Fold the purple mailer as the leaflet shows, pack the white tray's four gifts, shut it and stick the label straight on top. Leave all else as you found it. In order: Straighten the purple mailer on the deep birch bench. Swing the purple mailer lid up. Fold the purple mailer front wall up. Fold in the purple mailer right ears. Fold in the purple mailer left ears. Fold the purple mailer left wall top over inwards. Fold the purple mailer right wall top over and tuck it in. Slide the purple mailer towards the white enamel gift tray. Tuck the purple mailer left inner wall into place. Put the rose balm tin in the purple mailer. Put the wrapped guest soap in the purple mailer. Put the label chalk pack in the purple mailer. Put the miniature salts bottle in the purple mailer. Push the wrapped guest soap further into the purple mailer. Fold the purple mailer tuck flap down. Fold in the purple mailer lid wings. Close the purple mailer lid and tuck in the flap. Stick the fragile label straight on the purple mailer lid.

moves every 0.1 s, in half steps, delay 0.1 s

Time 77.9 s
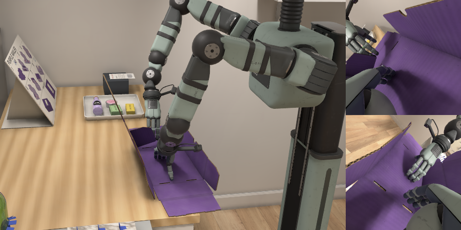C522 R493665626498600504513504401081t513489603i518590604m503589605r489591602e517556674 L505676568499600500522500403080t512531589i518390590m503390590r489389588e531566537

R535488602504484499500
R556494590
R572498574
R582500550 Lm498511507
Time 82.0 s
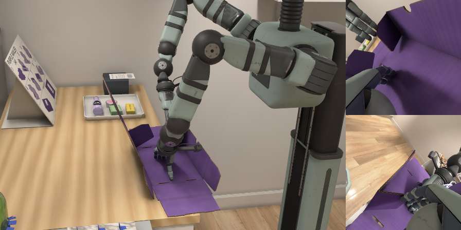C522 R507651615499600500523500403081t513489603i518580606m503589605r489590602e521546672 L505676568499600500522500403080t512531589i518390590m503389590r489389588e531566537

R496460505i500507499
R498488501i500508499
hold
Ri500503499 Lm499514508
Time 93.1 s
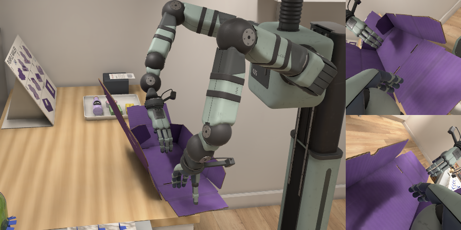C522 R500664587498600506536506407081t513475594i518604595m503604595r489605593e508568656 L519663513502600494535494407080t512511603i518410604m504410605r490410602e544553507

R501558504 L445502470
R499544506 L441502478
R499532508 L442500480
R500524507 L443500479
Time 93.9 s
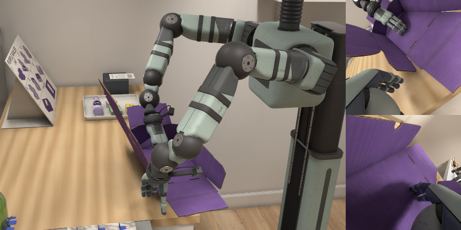C522 R499675588498600501536502407081t513474594i518606594m504607592r489605593e507577655 L499663504502600494535494407080t512511603i518410604m504410605r490410602e543564502

Rt500502502i499496502m499501501 L500500500
Rt500506504i499495503m499500501 L501500504
Rt500509505i500493504m499499501 L501502533
Rt500511506i500492505m499497502 L508500563
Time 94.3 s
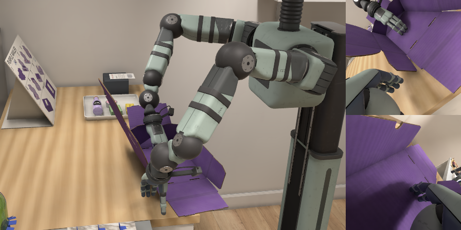C522 R499675588498600501536502407081t513475595i518605594m504609592r489605593e507577655 L499664506502600494535494407080t512511603i518410604m504410605r490410602e542564503

Rt500512506i500491505 L531498571500498500500
Rt500512506m499497502 L558500572502498499500
L569502564499492498500i501494498
L567500563500488500500i501497499
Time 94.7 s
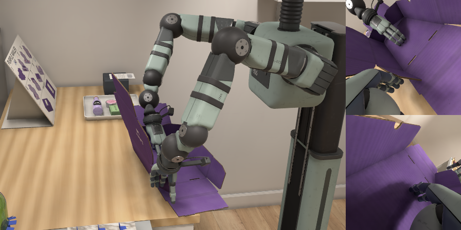C522 R499675588498600502536502407081t512478596i518605594m504608592r489605593e507577655 L510664522503600494540494408080t512511603i517411604m504410605r489410602e541555512

L551502569501482502500i501497499
Rt500509504i500492504 L535506578504478502500
L518512585507476503500i501500500
L501514585507476503500i500502501
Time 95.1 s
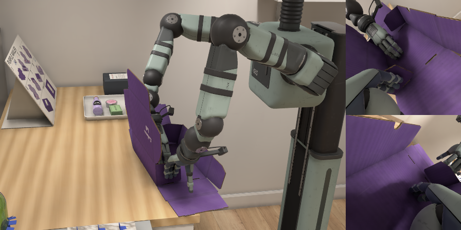C522 R499675588498600502536503407081t512479597i518605594m504608592r489605593e507577655 L517665537501600497552497415080t512511603i518409603m503411605r489410602e540552518

L482516581507478503500
L470518572504482502500m500499500
L477514543501490502500
L489504515
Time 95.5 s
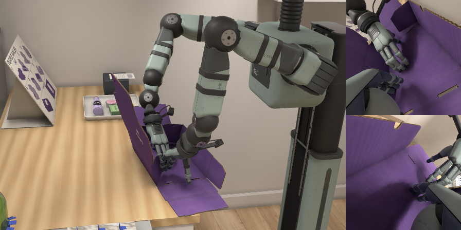C522 R499675588498600502536503407081t512479596i518605594m504608592r489605593e507577655 L512669551500600500563500422080t512511603i518411604m503410605r490411602e536555525

L497500500
Lr500498499
hold
hold
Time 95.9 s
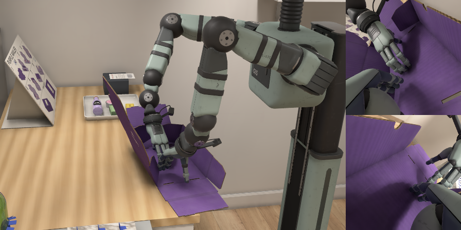C522 R499675588498600502536503407081t512479597i518605594m504608592r489605593e507577655 L512669551500600500563500422080t512511603i518411604m503410605r490410602e536555525

hold
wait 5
Lr499498500
hold
L504498492500502500500
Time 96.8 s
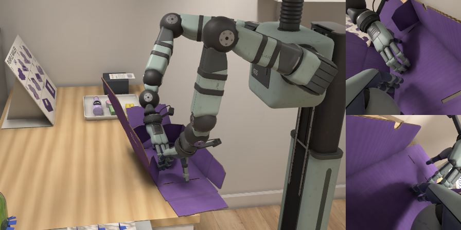C522 R499675588498600502536503407081t512479597i518605594m504608592r489605593e507577655 L512669551500600500563500422080t512511603i518411604m503410605r489409602e536555525

L525492466499512498500
L544484434498522497500
L551480415495530496500r500501500
L550480411493536497500
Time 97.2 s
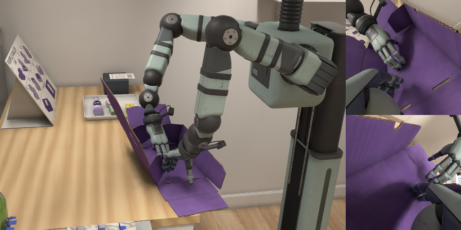C522 R499675588498600502536503407081t512479597i518605594m504608592r489605593e507576655 L518666542501600498554498416080t512511603i518411604m503410605r489408602e539552519

L559484417495532496500
L573488429496522498500
L584490446
L591494463
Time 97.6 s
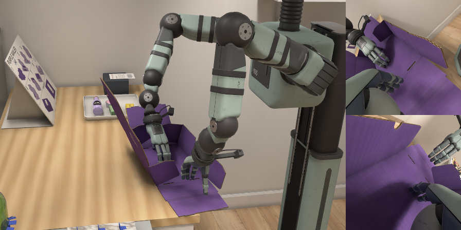C522 R499675588498600502536503407081t512479597i518605594m504608592r489605593e507576655 L532663525502600494536494407080t512511603i518411604m503410605r489410602e544549511

L591498487
L586500508
L582502523
L575504530
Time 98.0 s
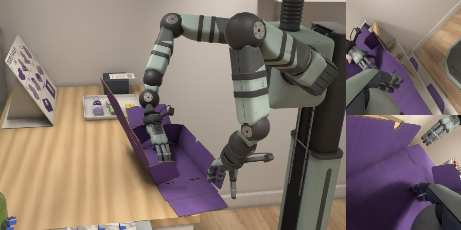C522 R499675588498600502536503407081t512479597i518605594m504608592r489605593e507577655 L553663525502600494536494407080t512511603i518411604m503410605r489410602e548549505

L547504545
L511504554
Rt501509504 L466502541
L427500522
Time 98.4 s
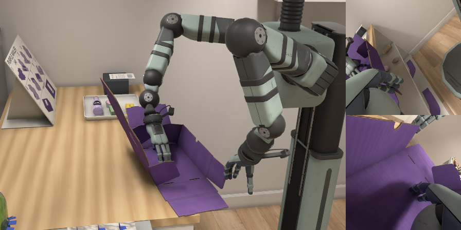C522 R499675588498600502536503407081t512479597i518605594m504608592r489605593e507577655 L558664532502600494536493407080t512511603i518411604m504410605r490418604e546551507

Rt501508504 L413502508r500493498e476488553
L414502507m499500500r501496499
Rt501508504 L419504520503500500500r501497499
L426508540506500501500
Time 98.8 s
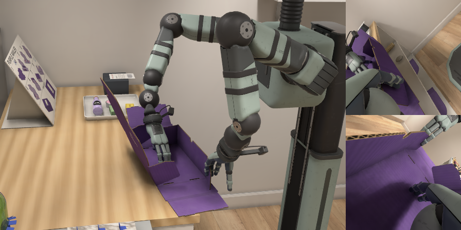C522 R499675588498600502536503407081t512480597i518605594m504608592r489605593e507576655 L539664536502600495535494407080t512511603i518411604m507415606r486405600e541549516

L438514558507500503500r503504501
L449520570504498502500m493490498r505511505
Rt501506503 L462528581502496499500m492485496r505516508
L474532584498496497500m491483495r505518508
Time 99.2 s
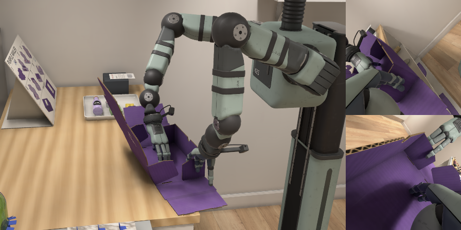C522 R499674588497600502536503407081t511482598i515602595m503606593r489605593e507577655 L530665548498600503534503406080t512511603i519413605m508422608r487395595e538553521

Rt501503501i502496502 L487528561i498497499m491482494r505521509
Rt502502501i502497502 Li499493498m493479494r504528512
Rt503502501i501497502 L501520509490496492500i499490497m494476493r502533515
Rt503501501i501497502m500500501 Li500487496m495474492r501538516
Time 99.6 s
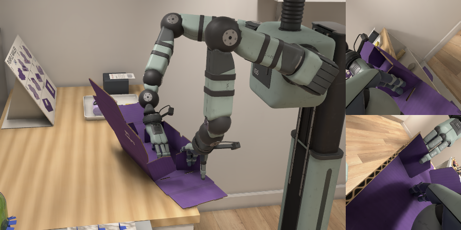C522 R498675588497600502536503407081t510480597i517603595m503606593r489605593e507577655 L528666555496600505534506406077t512511603i517419607m503424608r491387589e536555523

Rt503500500i501498502 Li500486495m495473490r501540517
Rt502499500 Li501484494m496471489r501543517
Rt502500500 Li501483493m497469487r501547516
L499514506i501482493m497468486r502551516
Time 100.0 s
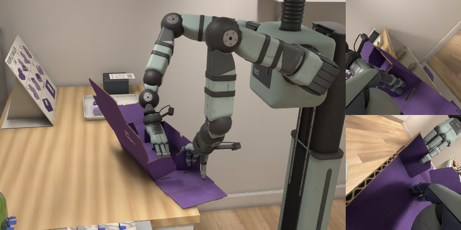C522 R499675588497600502536502407081t510479597i517603595m503606593r489605593e507577655 L528666555496600505534506406078t512511603i517418606m502422608r489387589e536555523

L498494501i502482492m498468486
L495468496i502481492r502552516
Rt503501501m500500501 L495442496
Rt503503502 L497424495i501487493m499472487r501544510
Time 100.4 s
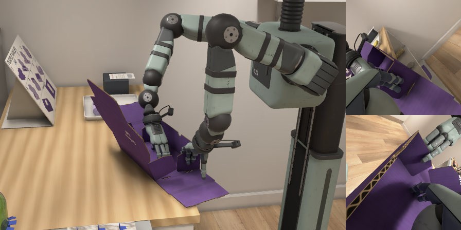C522 R498675588498600501536502407081t510477596i518605594m504608592r489605593e507577655 L528662553499600502534502406080t512511603i518410604m502419606r490399597e539548525

L495416493i500488494m499469488
Rt503506503i502494503m501497502 L493416493i499489494m497468488
Rt503507503 L500448493i498498499m499492498r501506501
Rt502508504i502493504m501496502 L502482496i499509504m501514508r500481499
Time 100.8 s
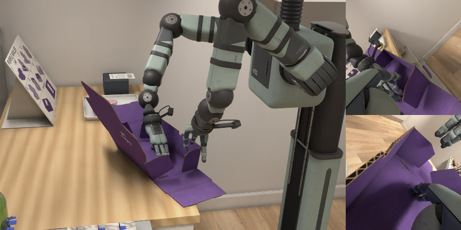C522 R498675588497600502535502406081t510477596i515605594m503609592r489605593e507577655 L527647552500600500535500406080t512511603i518399599m501391595r490438605e548534528

Rt503510505i502491505m501495503 Li500511505m502518509r499475498
Rt502514507i502489506m501494504 Li500508504m501514506r499481497
Rt502515507 Lm501507503
Rt502514506m501494503
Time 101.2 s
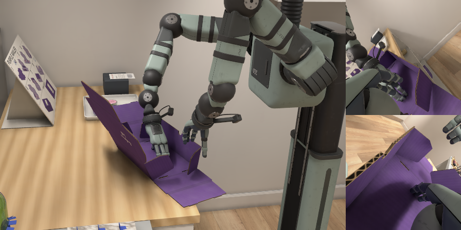C522 R498675588497600502535503406081t511480597i515604594m503608592r489605593e507576655 L527646552500600500535500407080t512511603i518409604m503408604r490412603e548534528

R507514507t502512505 L508500494500496500500
R505502504t502510505i502491505m501496503 L518498487497490500500
R504492502t502508504i502492504m501496502 L528496480496486498500
R500482500t501504502i502494503m500498501 L532494480495486496500
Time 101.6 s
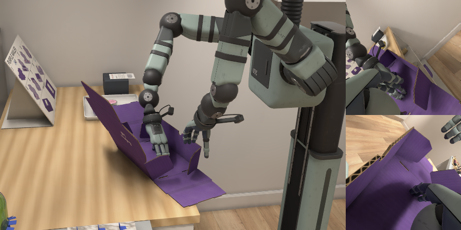C522 R498674588498600504535504407081t512486600i516601596m503606594r489605593e507575654 L530646550500600499540499408080t512511603i518410604m503410605r489410603e550532527

R491476504503494500500t501498499i501498501 L532496480493486497500e508490501
R474478516500486500500t500485492i501507496m500501501 L532500480493486497500e506494498
R460488526500478500500 L531510481496488498500e499504491
R453496531500474500500i501505497 L525524487497490500500e486520483
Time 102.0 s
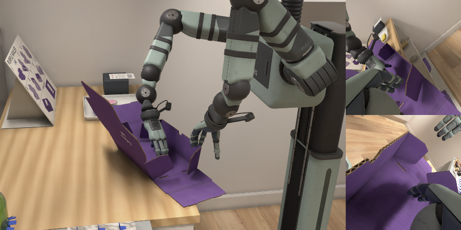C522 R494670590497600505542505409081t513481598i517601596m503605595r489605593e507572653 L536645545503600496549495413080t512511603i518410604m503410605r489410603e552531526

R462504527500478500500 L519536492497492500500
R480516517 L510542498
R494522509501496502500 L507544503
R499522506 L506544505
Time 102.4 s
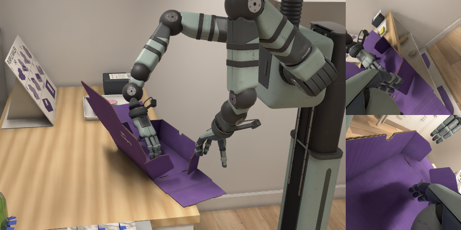C522 R488672594497600505552506415081t513474594i518604594m503605596r489605593e507574651 L539653544504600495553494415080t512511603i518410604m504410605r489410603e546539522

R499522506 L507546503
R499524506 L507546503
R502526506 L504536502
Rm499497503
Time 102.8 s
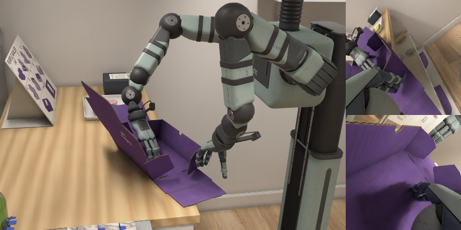C522 R487675595497600502553504415081t512474594i518604594m504608593r489605593e507577651 L540662545503600494553493415080t512511603i518410604m504410605r489410603e541549519

R504520502i499499501m499495504 L499504498
Rm499494506
Ri499498502
R504518502m498493507 L490500510
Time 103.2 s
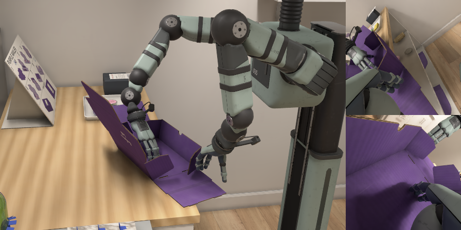C522 R487675595497600500553502415081t513474594i518605594m504608593r489605593e507578652 L540664545503600494553493415080t512511603i518410604m504410605r489410603e541549519

Rm498492507 L469502529503502500500
L452504543
Rm498491506 L442508543504500502500
Rm498490506 L443510545505500504500
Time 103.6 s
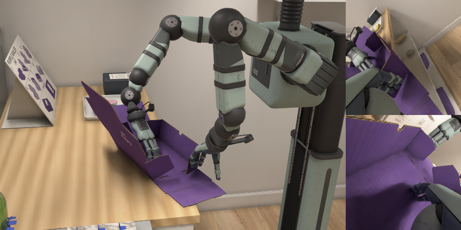C522 R487675595498600500553501416081t513474594i518605595m504608594r489605593e507578652 L533664551503600496552495415080t512511603i518410604m504410605r489410603e538550526

Rm498489507 L451512549505500504500
R506520501512502504500i500498501 L464514557505500504500
R504520502m497489507 L476518563505500504500
Rm497488507 L487514551
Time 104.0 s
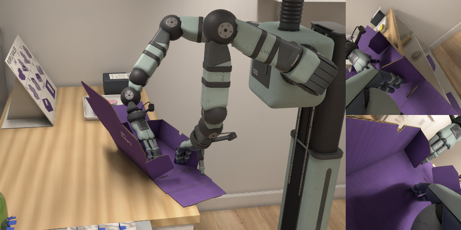C522 R487675595498600499554501416081t512474594i518604595m504607595r489605593e507578652 L524667563500600499552499415080t512511603i518412605m504410606r489410603e535553534

L496506525
Rm497487507
Rm497486507 L500500497
Li500498499
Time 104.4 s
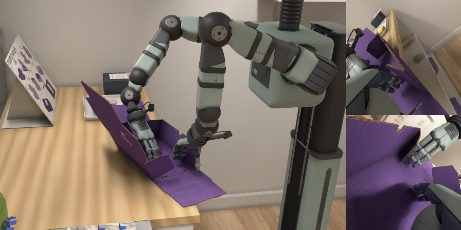C522 R487675595498600499554500416081t512474594i518603595m504607595r489605593e507578652 L522668568500600500553500415080t512511603i517411604m504410606r489410603e534554537

Rm497486507
Rm497486507
Ri500501500m497485507 Li501499500
hold
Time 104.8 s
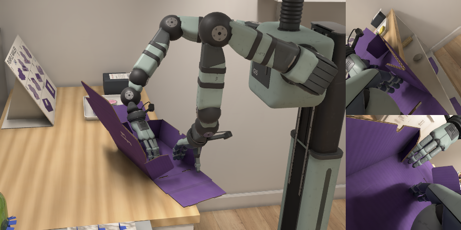C522 R487675595498600499554500416081t512474594i517603595m504607595r489605593e507578652 L522668568500600500552500415080t512511603i517410604m504410606r489410603e534554536

Rm497484507
L499488496
L499464488
Rm497484507 L500442483i501500500
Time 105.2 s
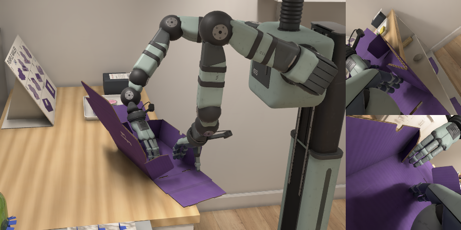C522 R487675595498600499554500416081t512474594i518604595m503606595r489605593e507578652 L522665567500600500553500415080t512511603i518410604m504410606r489410603e536551536

Ri500499499 L501430484
Rm498483507 L501424487
L502424489e549432510
Ri500501500 L501440492i499500500
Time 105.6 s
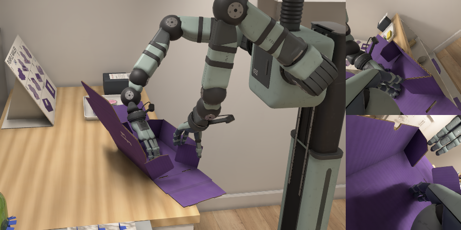C522 R487675595498600499554500416081t512474594i518603594m503606595r489605593e507578652 L523649564499600500552501415080t512511603i519410604m504410606r489410603e545536536

L501472494
Rm498483508
hold
L497500500
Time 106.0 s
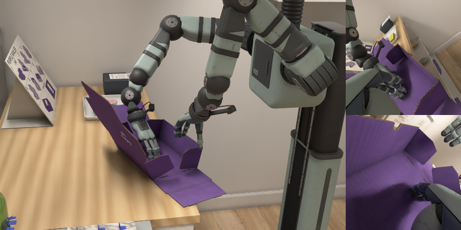C522 R487675595498600499554500416081t512474594i518604595m504606595r489605593e507578652 L523646563500600500552500415080t512511603i518410604m504410606r489410603e548533537

hold
hold
Rm498482507 L529504514513506505500t500497501i500503501m500504500r500503500
L560508529526514513500t500494501i500507501m500507499r500507500
L572510533533516516500t500491501i500510501m500510500r500510500
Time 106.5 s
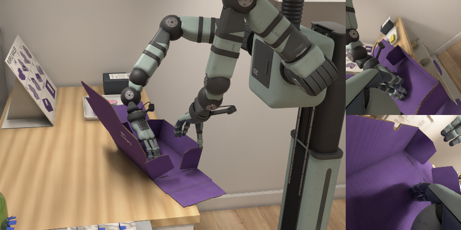C522 R487675595498600499554500416081t512474594i518604595m503606595r489605593e507578652 L527646566497600507550507413080t512510604i517412605m504412605r489412603e546537530

L569512532530516515500t500490501i500510500m500510500r500510499
L562524532530514515500t500490500i500505500m500506500r500510500
L550540529528512515500t500495500i500505500m500505500r500504500
L525556519521508509500t500496500i500504500m500504500r500503500
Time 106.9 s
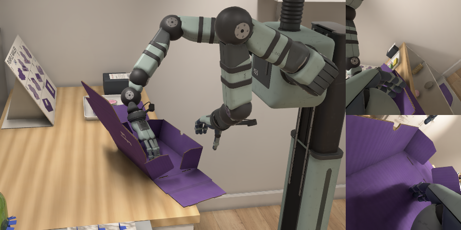C522 R487674594498600499554500416081t512474594i518604595m503605595r489605593e507578652 L540650574488595529538532413062t512498605i517423605m504423605r489424602e540558511

L503564508515504507500t500497500i500503500m500502500
L486546498t501488500i500506500m500504500
L476524487t501500500i500501500m499500500
L472506485t500502500m500501500
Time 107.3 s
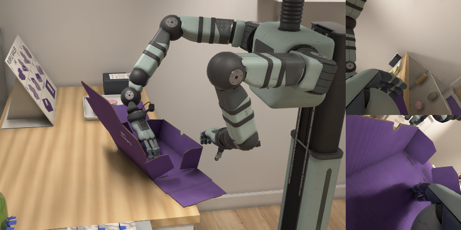C522 R487674594498600499554500416081t512474594i518604595m504605595r489605593e507578652 L540661575485591538534541415050t513490605i517429605m504427605r490426602e538572507

L475502486500500500500
L484500492
L494500495r500501500
Rm497483507
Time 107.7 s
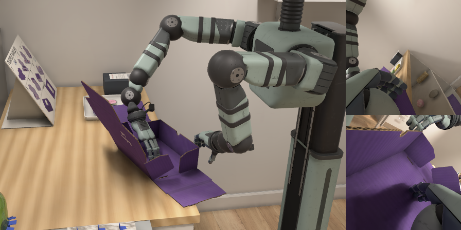C522 R487674594498600499554500416081t512474594i518604595m504605595r489605593e507578652 L536661572485591538534541415055t513495605i517427605m504427605r490426602e539570506

hold
Rm497483508
Lr499501500
hold
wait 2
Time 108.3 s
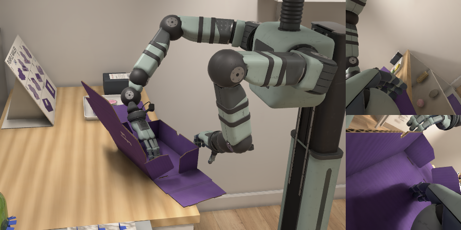C522 R487674595498600499554500416081t512474594i518604595m503605596r489605593e507578652 L536661572485591538534541415055t513495605i517427605m504427605r489426602e539570506

hold
Rm498482507
L498502501
Lr500501500
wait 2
Rm498482506 L524498500503498500500
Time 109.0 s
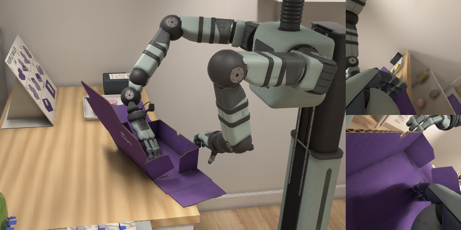C522 R487674595498600499554500416081t512474594i518604595m503605596r489605593e507578652 L536661572484591538534541415055t513495605i517427605m504427605r490427602e539571507

L550498494504496502500
L563500461511486505500
Re499500481 L561504423519478509500e568566403
Re498508487 L555510400522474511500e601564387
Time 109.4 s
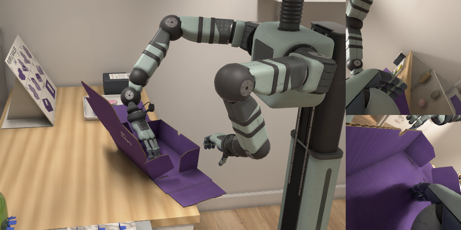C522 R487675594498600499554500416081t512474594i518604595m503605595r489605593e507578652 L548661565478588543540548422055t513495605i517427605m504427605r489427602e547581493

L545516397522474514500e628554393
Rm497483507 L529526399524476517500r500499500e645552407
L516534398525476519500e651554430
L508536404524478517500e634556457
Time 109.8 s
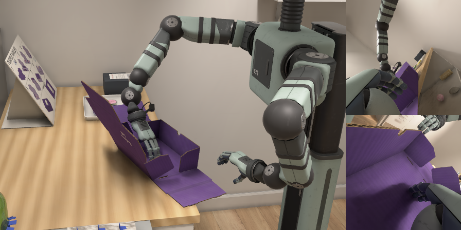C522 R487674594498600499554501416081t512474594i518604595m503604595r489605593e507578652 L554666543459575552545566440055t513495605i517427605m504427605r489426602e576592473

Rm497484507 L505534411522480517500e611558480
L503534427516484513500
Rm498484507 L502536454512488511500
L499536478511492509500e524568520
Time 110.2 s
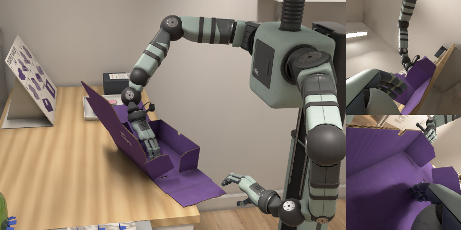C522 R487674594498600499554501416081t512474594i518604595m503604596r489605593e507578652 L555673527446563556544578455055t513495605i517427605m504427605r489426602e592605472

L498536487510494510500e543562519
Rm497484507 L498536487509494509500e554560521
Rm497484507 L494544495510496510500e553570534
L489554505510498510500e547584550
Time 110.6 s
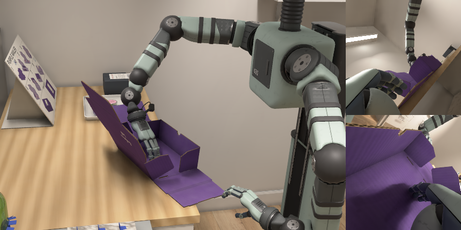C522 R487674594498600499554501416081t512474594i518604595m503604596r489605593e507578652 L554682525439553559538585463055t513495605i517427605m504427605r489426602e602619478

L484552516509496509500e541578554
Rm497485507 L475530530e517544532
L466504539501498502500
L469474532
